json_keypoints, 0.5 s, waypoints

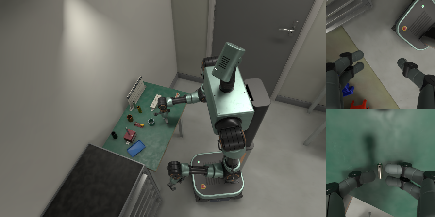R 399 -288 14, 0 0 -100, 21 -98 -1, 14, tips 0 -16 129, 12 15 131, -12 15 131. L 347 263 129, -2 3 -100, -83 -55 0, 59, tips 0 39 146, 12 -37 146, -12 -38 147. Base. Camera 304 676 1533, 6 -58 -81, -99 6 -12
{"right": {"points": [399.2, -288.8, 133.8, 395.3, -271.5, 13.8, 402.4, -305.0, 13.7], "thumb": [0.0, -16.4, 129.3], "index": [11.5, 14.6, 130.8], "middle": [-11.5, 15.2, 130.9]}, "left": {"points": [350.0, 258.8, 249.1, 314.4, 240.7, 129.3, 380.3, 284.5, 129.2], "thumb": [0.0, 38.7, 145.8], "index": [11.5, -37.4, 146.4], "middle": [-11.5, -37.6, 146.9]}, "base": [0.0, 0.0, 0.000]}

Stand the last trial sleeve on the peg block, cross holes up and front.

{"right": {"points": [397.8, -288.8, 118.7, 394.7, -272.1, -1.3, 401.8, -305.6, -1.3], "index": [11.5, 15.5, 130.8], "middle": [-11.5, 15.7, 131.5]}, "left": {"points": [349.9, 259.0, 249.1, 314.0, 240.7, 129.2, 380.5, 284.9, 129.1], "thumb": [0.0, 39.0, 145.8], "index": [11.5, -37.7, 146.4], "middle": [-11.5, -37.5, 146.8]}, "base": [-0.1, 0.1, 0.000]}
